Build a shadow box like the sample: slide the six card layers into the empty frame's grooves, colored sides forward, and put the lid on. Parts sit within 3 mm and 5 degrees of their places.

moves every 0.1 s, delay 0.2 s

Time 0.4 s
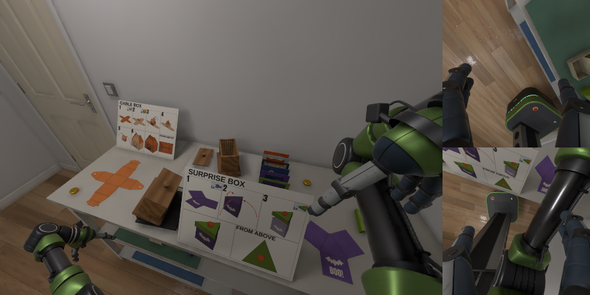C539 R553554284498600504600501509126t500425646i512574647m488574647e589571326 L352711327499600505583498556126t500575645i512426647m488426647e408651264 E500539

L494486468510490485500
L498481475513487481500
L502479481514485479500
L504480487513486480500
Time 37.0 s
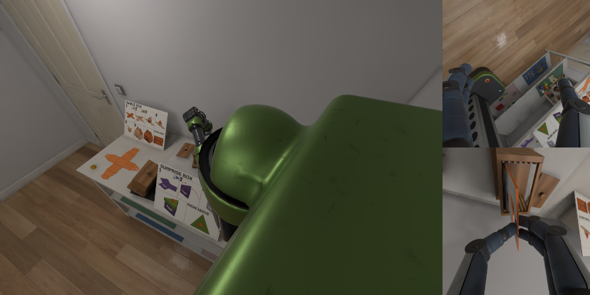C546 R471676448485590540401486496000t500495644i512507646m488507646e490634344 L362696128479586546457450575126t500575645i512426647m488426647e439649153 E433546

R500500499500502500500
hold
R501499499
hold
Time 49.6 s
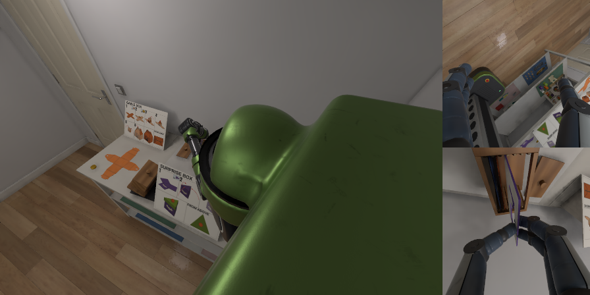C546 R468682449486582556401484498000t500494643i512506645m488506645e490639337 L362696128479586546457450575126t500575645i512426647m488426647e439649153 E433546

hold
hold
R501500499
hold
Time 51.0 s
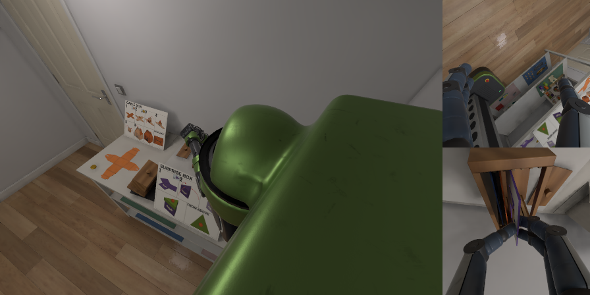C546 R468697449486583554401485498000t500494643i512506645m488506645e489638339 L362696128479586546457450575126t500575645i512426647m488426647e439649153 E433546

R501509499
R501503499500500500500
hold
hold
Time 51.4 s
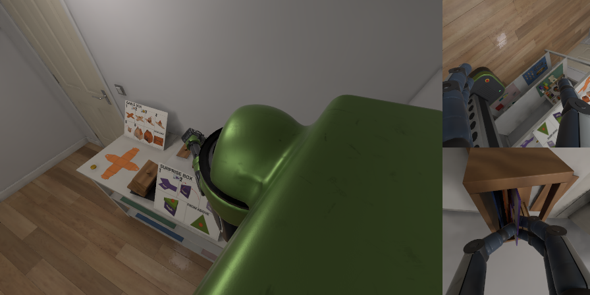C546 R468702449486583554401484498000t500494643i512506645m488506645e489638339 L362696128479586546457450575126t500575645i512426647m488426647e439649153 E433546

R501499500t500521488i500481489m500481489
R501498500t500507497i500493497m500493497
Rt500499500i500501500m500501500
R501497500t500498500i500502500m500502500
R501494499t500497500i500503500m500503500
R503490499500499500500t500497500i500504500m500504500
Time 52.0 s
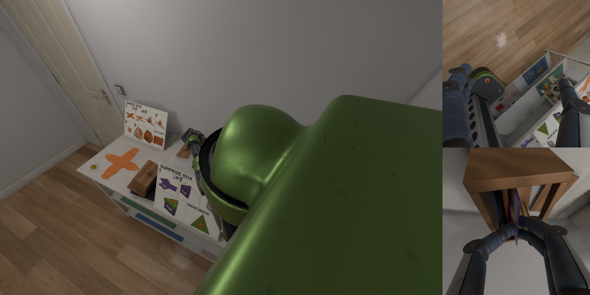C546 R468701449486583554401485498000t500492644i512507646m488508646e489637340 L362696128479586546457450575126t500575645i512426647m488426647e439649153 E433546

R509484497499494499500t500497500
R518480494499488499500i500504500m500504500
R533483489498480498500t500497501
R547489485497473498500t500497501i500503500m500503500
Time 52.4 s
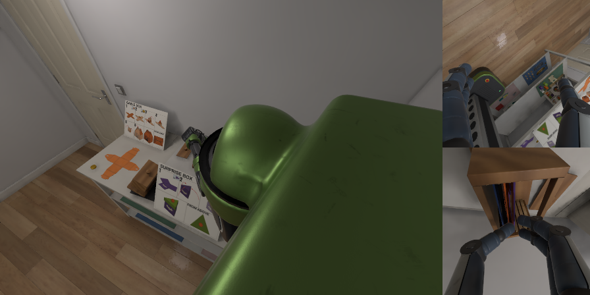C546 R469697449484583553401485494006t500488644i512511646m488511646e492640337 L362696128479586546457450575126t500575645i512426647m488426647e439649153 E433546

R558495482496468497500t500497501i500502501m500502501
R565498480496466497500
R568499479496465496500
R568500479496465496500
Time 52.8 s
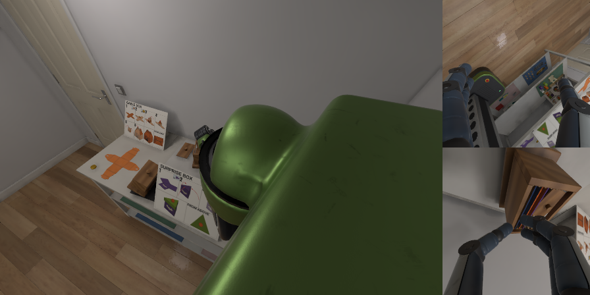C546 R485694444471586541408487463012t500485645i512514646m488514646e503647328 L362696128479586546457450575126t500575645i512426647m488426647e439649153 E433546

R567503479496465496500
R565506480496465497500
R558515482496466497500
R548521486497469497500
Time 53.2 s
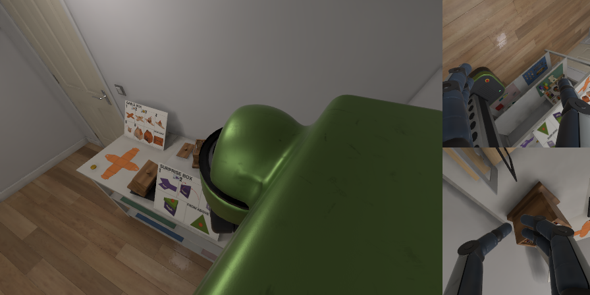C546 R508695436461589522431487429013t500485645i512515647m488515647e514649325 L362696128479586546457450575126t500575645i512426647m488426647e439649153 E433546

R533521490498475497500
R520517494498483498500
R509509497499491499500
R504504498
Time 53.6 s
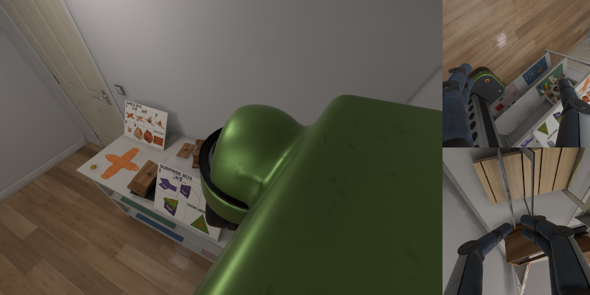C546 R523702430459591504460486410013t500485645i512515647m488515647e520647329 L361695128479586546457450575126t500575645i512426647m488426647e438649153 E433546

hold
hold
hold
R500503499500499500500
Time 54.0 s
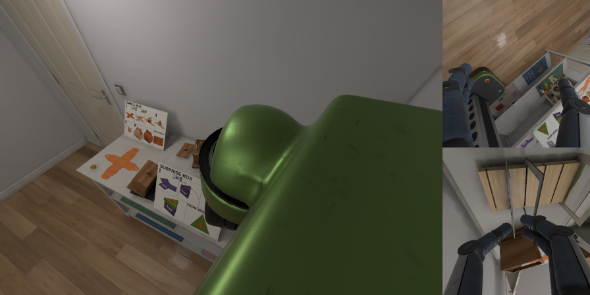C546 R525703430460591501464485408013t500485645i512515647m488515647e521646329 L362696128479586546457450575126t500575645i512426647m488426647e438649153 E433546

R500507498
R500512498
R500515498
R500515498
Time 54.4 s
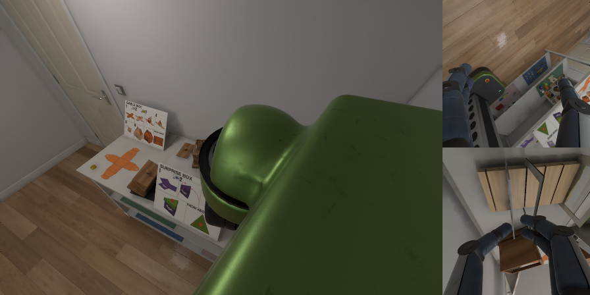C546 R524705430460591501465485408013t500485645i512515647m488515647e521646329 L362696128479586546457450575126t500575645i512426647m488426647e438649153 E433546

R500511498
R501507498
hold
hold
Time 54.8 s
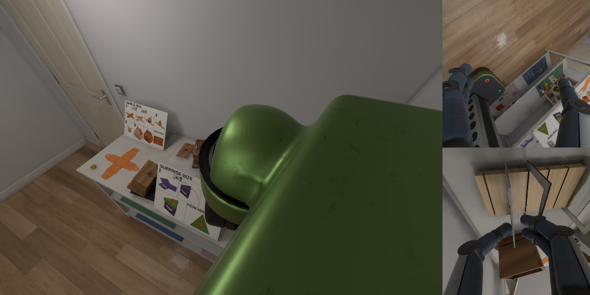C546 R524710429460591501465485407013t500485645i512515647m488515647e521646329 L362696128479586546457450575126t500575645i512426647m488426647e438649153 E433546

hold
Rt500503500i500496500m500495500
Rt500504500i500495500
R500499500i500495500m500494500
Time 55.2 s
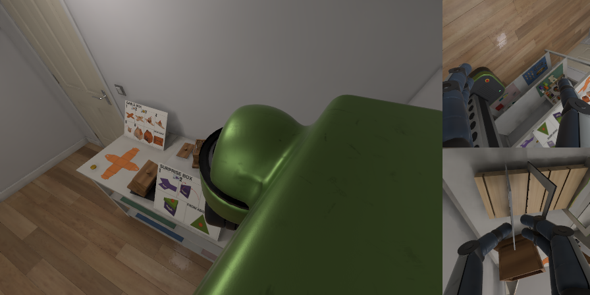C546 R524710429460591501465485407013t500485645i512515647m488515647e521647329 L362696128479586546457450575126t500575645i512426647m488426647e438649153 E433546

Rt500504501i500495500m500494500
Rt500504501i500495500m500494500
Rt500505500i500495500
R501498499t500502499i500499499m500498499
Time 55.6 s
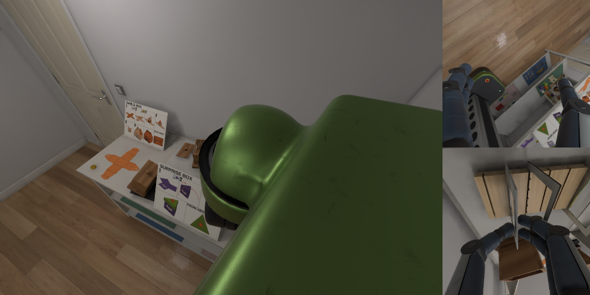C546 R524710429460591501465485407002t500489646i512509647m488508647e521646329 L362696128479586546457450575126t500575645i512426647m488426647e438649153 E433546

R501490499t500513493i500490495m500489495
R501478499t500525484i500481489m500480488
R500458501t500532478i500475485m500473484
R498442501t500530479
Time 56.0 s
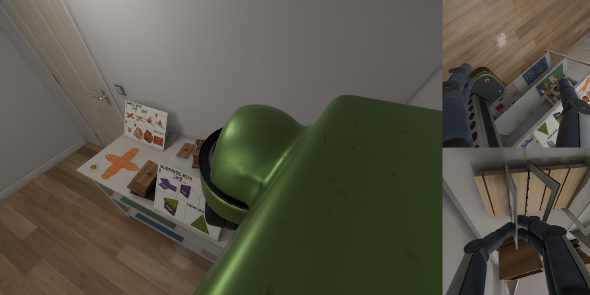C546 R524708429460591501465485408000t500492645i512506646m488506647e521647329 L362696128479586546457450575126t500575645i512426647m488426647e438649153 E433546

R492431504
R485430506499500500500t500528481
R476443510499503500500
R468460513500508501500
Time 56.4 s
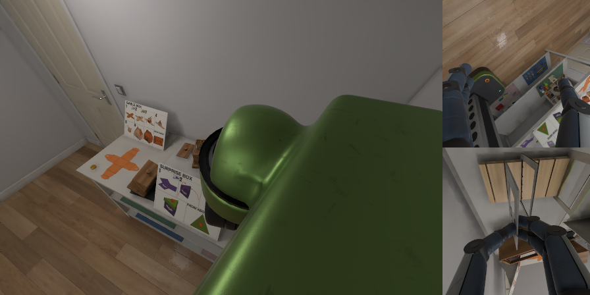C546 R522688430460592501465486408000t500494644i512506646m488506646e520646330 L362696128479586546457450575126t500575645i512426647m488426647e438649153 E433546

R459479514500515501500
R452490516501522501500
R447497516501527501500
R445499515502530501500
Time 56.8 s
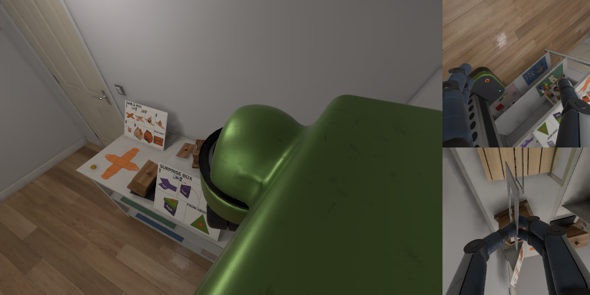C546 R510675435460591506454485412000t500494644i512506646m488505646e514644334 L362696128479586546457450575126t500575645i512426647m488426647e438649153 E433546

R444499515502532501500
R444499515502532501500
R444499515502533501500
R447500513502533501500
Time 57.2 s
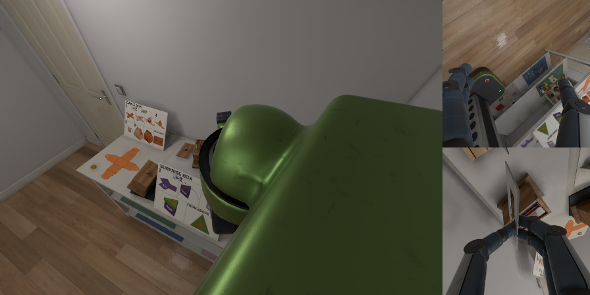C546 R491675441464591521426486435000t500494644i512506646m488505646e504643335 L362696128479586546457450575126t500575645i512426647m488426647e439649153 E433546

R453499512502533501500
R460500509502532501500
R469501507502529500500
R477502504501525500500
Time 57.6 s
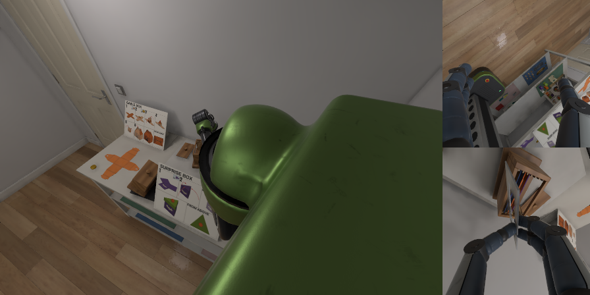C546 R473675446475590536406486469000t500494644i512506646m488505646e493638340 L362696128479586546457450575126t500575645i512426647m488426647e439649153 E433546

R487502502501519500500
R494502501500512501500
hold
hold
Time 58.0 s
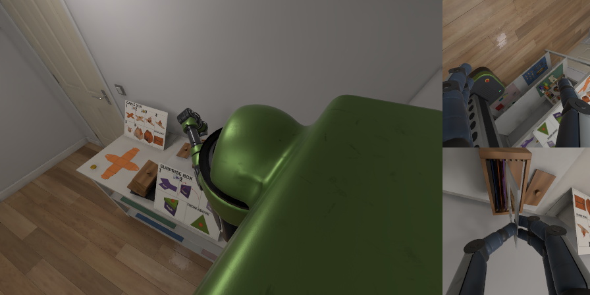C546 R465676448486589543401486497000t500494644i512506646m488505646e487633344 L362696128479586546457450575126t500575645i512426647m488426647e439649153 E433546

R501500499t500528482m500473484
R501500499500500500500
hold
hold
R501502500501499501500
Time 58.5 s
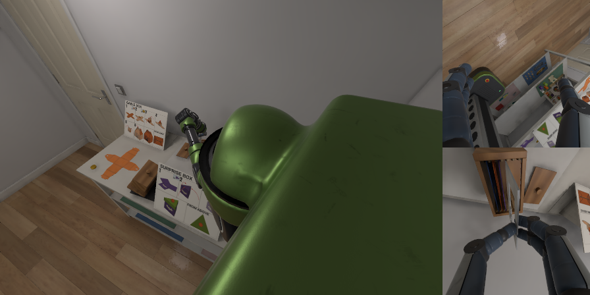C546 R465677449487589543401486500000t500494644i512506646m488505646e487633344 L362696128479586546457450575126t500575645i512426647m488426647e439649153 E433546

R502504500503498502500
R502506500503498502500
R502506499
R501505498
R501505497
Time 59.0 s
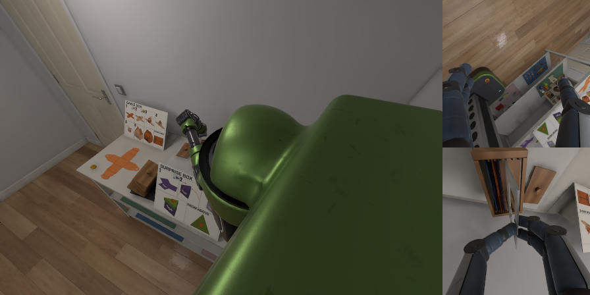C546 R465678449485588545401484497000t500494644i512506646m488505646e488634343 L362696128479586546457450575126t500575645i512426647m488426647e439649153 E433546

R500504497499499500500
R501503498498500500500
R501502499497500500500
R502502501497500501500
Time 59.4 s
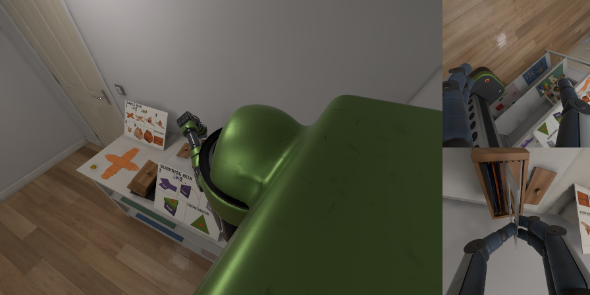C546 R465680448484588545401484497000t500494644i512506646m488505646e488635342 L362696128479586546457450575126t500575645i512426647m488426647e439649153 E433546

R501503502497500501500
R501504503
R501504503498500500500
R501505502498500500500t500527483i500475485m500473483
